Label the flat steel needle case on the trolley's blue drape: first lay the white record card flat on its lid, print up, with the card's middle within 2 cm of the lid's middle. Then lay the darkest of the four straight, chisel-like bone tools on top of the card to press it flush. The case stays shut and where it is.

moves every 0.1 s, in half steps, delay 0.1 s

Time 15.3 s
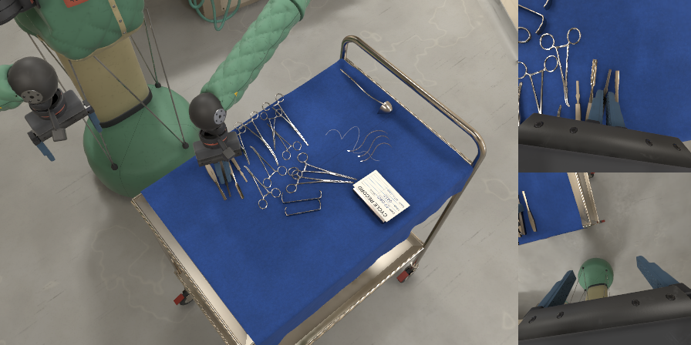C560 R383738407500600500421500438110e258702400 L463790410510594468404500471007e518719538

L522450500
L540464496e500488504
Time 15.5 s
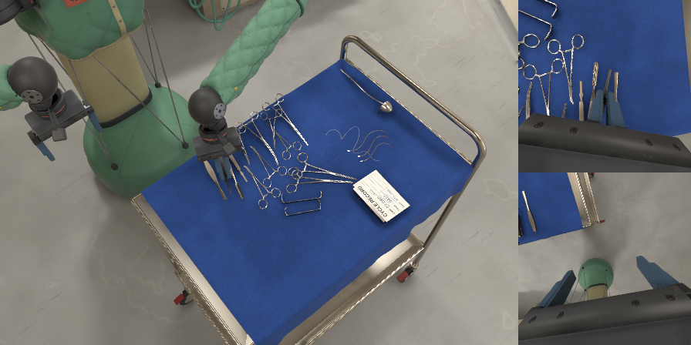C560 R383738407500600500421500438110e258702400 L464785410510594468404501471007e518716539

L540480496e502500504
L523488497e499504498
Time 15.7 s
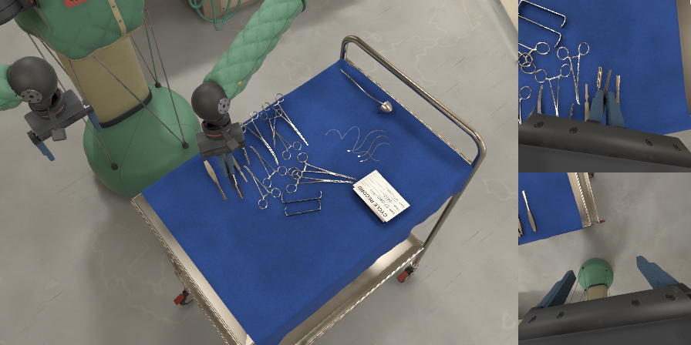C560 R383738407500600500421500438110e258702400 L467781410510594468404500471007e519714540

L505494502
hold
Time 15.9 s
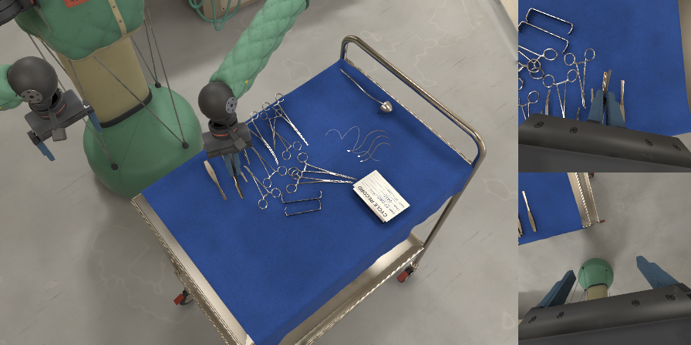C560 R383738407500600500421500438110e258702400 L470780409510594468404500472007e519714541

hold
Re507492496 L530496498500496500500e502500495
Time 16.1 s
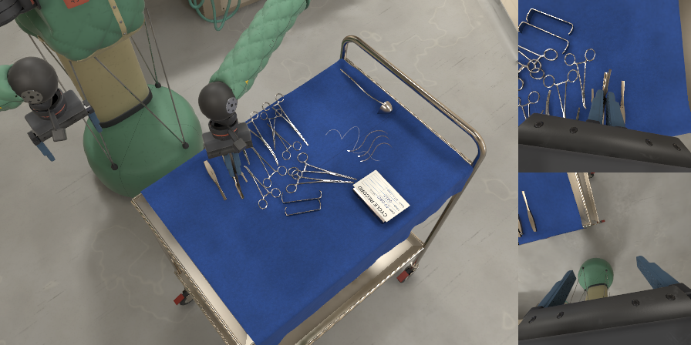C560 R383738407500600500421500438110e258702400 L470780409510594468404500471007e519714541

L563496491498494501500
L589494487498492501500
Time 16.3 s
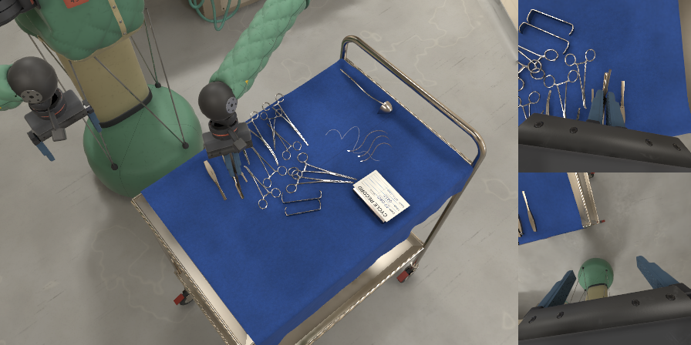C560 R383738407500600500422500438110e258702400 L472780409511594468404501471007e519713541

L600498486500490500500
L606494483500488500500e500514496
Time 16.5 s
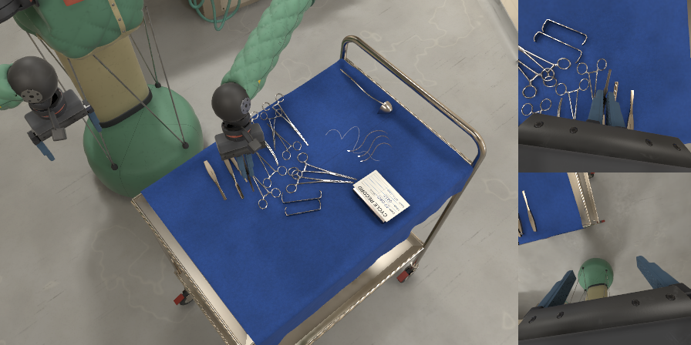C560 R383738408500600500422500438110e258701400 L481780407511594468405500468007e520714543

L606492483500488500500e498512492
L606492485499488498500e496512488
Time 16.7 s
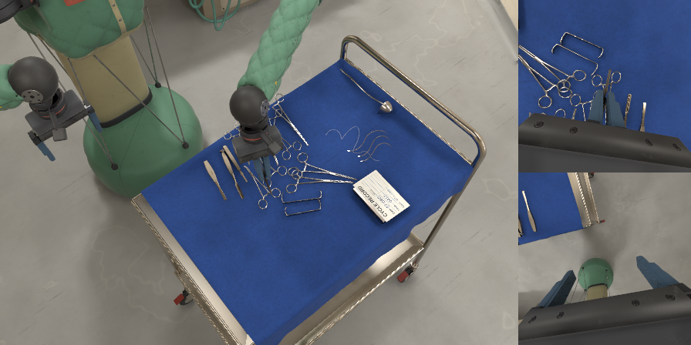C560 R383738407500600500421500438110e258701400 L492780405512594468407500464007e521715544

L605494486499490498500e495514485
L606492485499490498500e493514481
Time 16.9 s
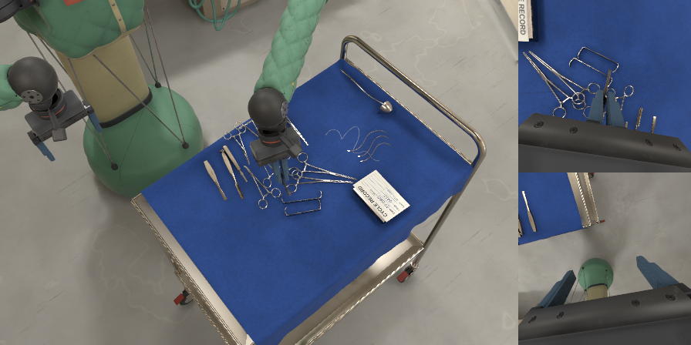C560 R383738407500600500421500438110e258701400 L503779403513594469408500460007e521715544

L606492483500488500500e489516474
L606494483500488500500e487518469
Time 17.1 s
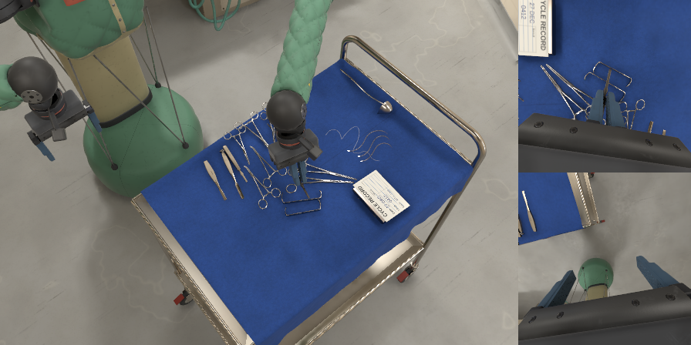C560 R383738407500600500421500438110e258701400 L514779401515594469410500457007e521716544

L607494482499488498500e484516463
L606492483499488498500
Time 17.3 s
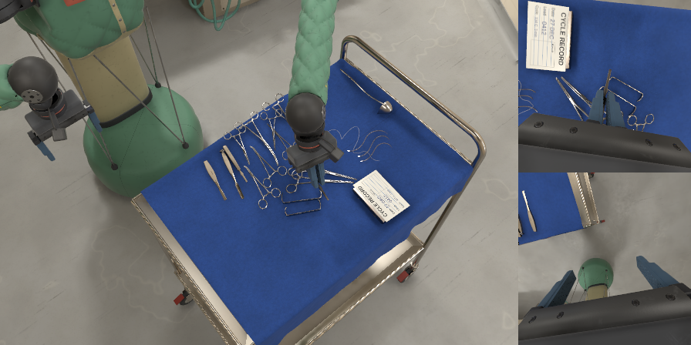C560 R383738407500600500422500438110e258701400 L525779399516594470412500453007e520717542

L605492486499490498500
L603496487500490500500
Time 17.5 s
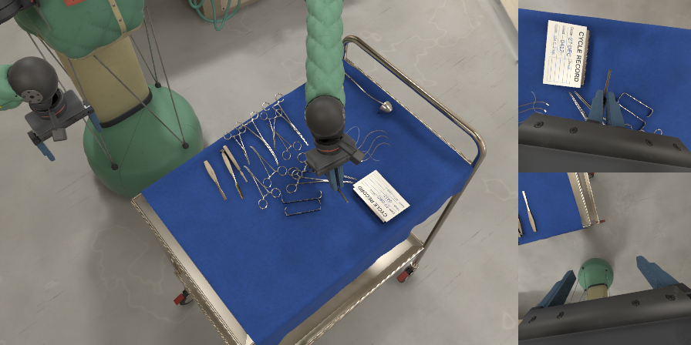C560 R383738407500600500421500438110e258701400 L536778397517594471414500450007e519717540

L599498484497490499500
L587504486499490498500e465522439
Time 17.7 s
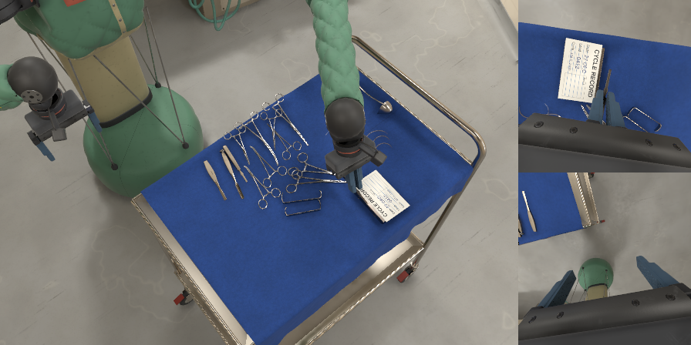C560 R383738407500600500421500438110e258701400 L547778395518594472415500447007e517719537

L573510490499494498500e466524436
L548520494e470532448
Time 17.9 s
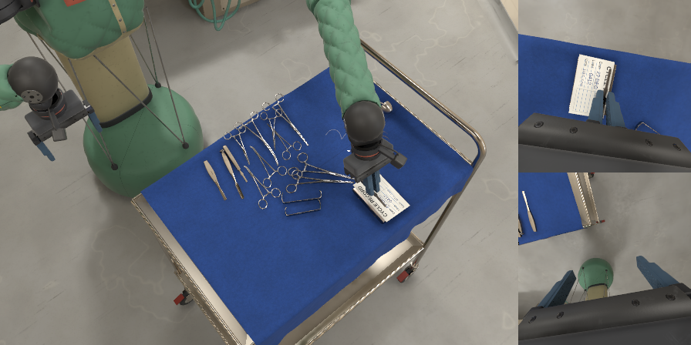C560 R383738407500600500421500438110e258701400 L557779393519594472417500444007e515720533

L529530499e476536456
L512530501e479532463
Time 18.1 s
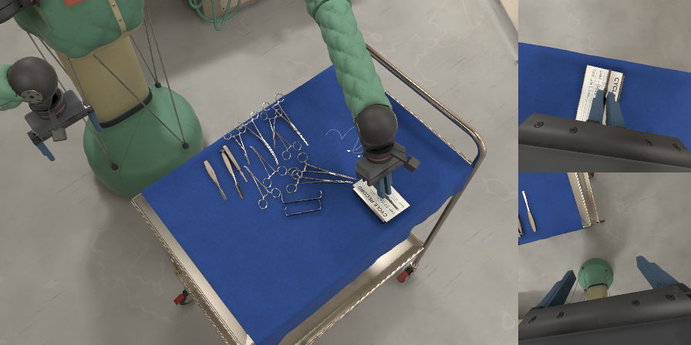C560 R383738407500600500422500438110e258701400 L563780392519594472418500443007e514722530

L504518503
hold
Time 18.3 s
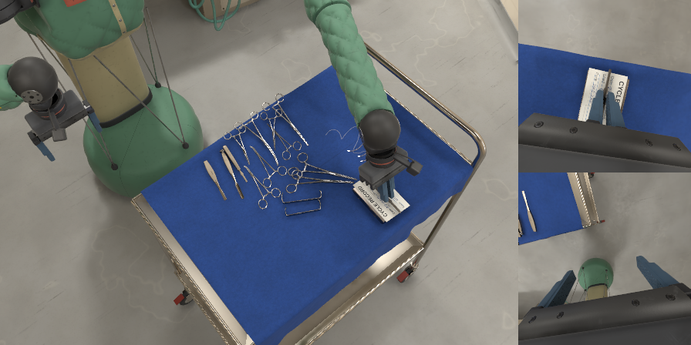C560 R383738407500600500421500438110e258701400 L564784392520594472418500443007e513724529

L497502504
hold
